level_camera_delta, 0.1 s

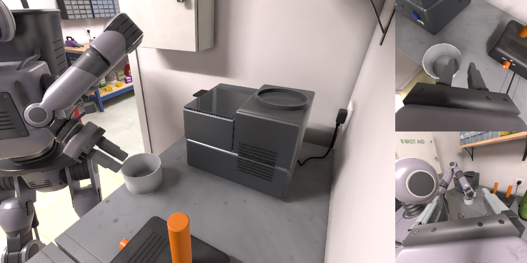R -711 40 411, 96 7 28, 29 -8 -95, 94. L -217 355 458, 75 66 -2, -6 4 -100, 34. Camera 479, -1 50 86, 100 2 0

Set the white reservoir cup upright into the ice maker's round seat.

R500500500 L522522498500500500491
